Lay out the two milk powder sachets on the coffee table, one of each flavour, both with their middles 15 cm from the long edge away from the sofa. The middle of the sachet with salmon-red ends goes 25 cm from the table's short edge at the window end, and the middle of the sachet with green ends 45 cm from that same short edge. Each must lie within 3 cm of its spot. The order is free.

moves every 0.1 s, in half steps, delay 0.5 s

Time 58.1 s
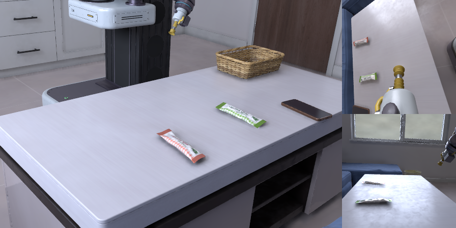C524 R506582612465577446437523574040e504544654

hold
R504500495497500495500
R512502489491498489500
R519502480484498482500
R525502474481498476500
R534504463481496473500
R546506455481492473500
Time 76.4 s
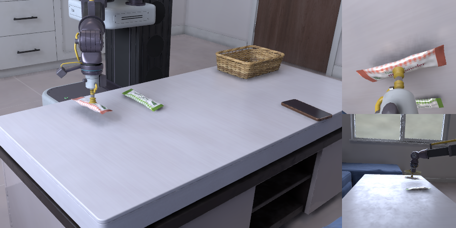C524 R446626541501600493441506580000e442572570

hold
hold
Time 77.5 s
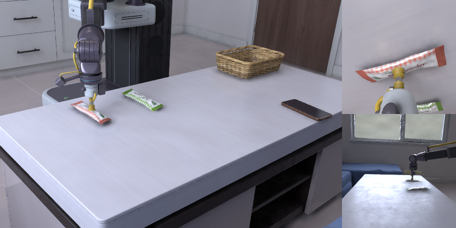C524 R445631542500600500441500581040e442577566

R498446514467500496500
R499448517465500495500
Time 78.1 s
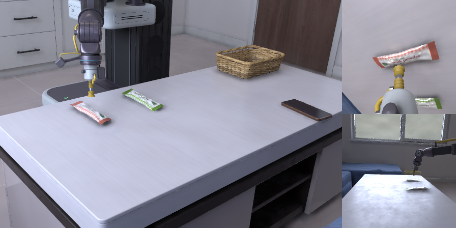C524 R445618544504597475441523578040e440567580

R498484512488500498500
hold
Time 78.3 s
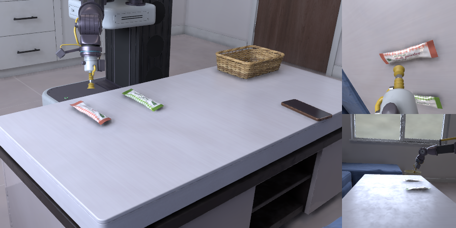C524 R445612546505593463442533574040e439563588

hold
hold
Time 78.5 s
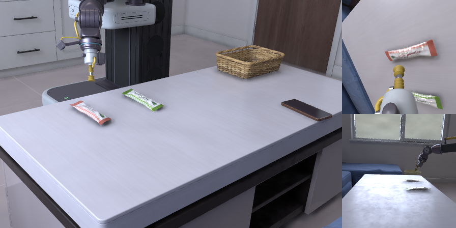C524 R444607548507587452442543570040e438561596

hold
hold
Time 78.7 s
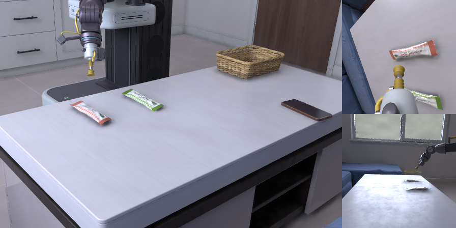C524 R444603550508583444443549566040e437560601

hold
hold
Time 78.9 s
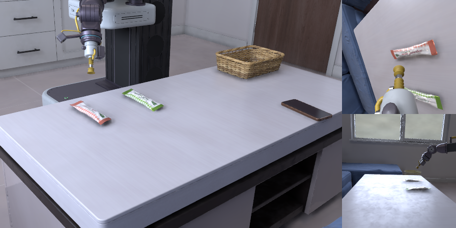C524 R444602551508582443443551565040e437559603

hold
hold
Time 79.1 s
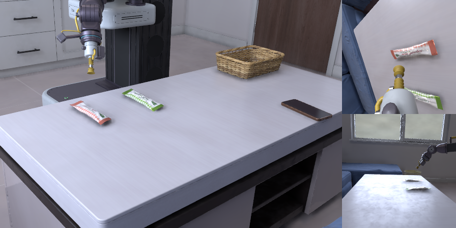C524 R444603551508582443443551565040e437559603

hold
hold
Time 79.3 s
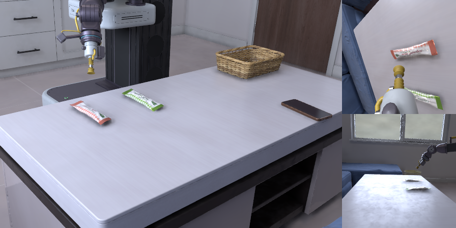C524 R444603551508582443443551565040e437559603

hold
hold
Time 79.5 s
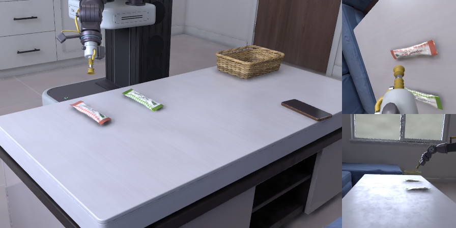C524 R444603551508582443443551565040e437559603

done
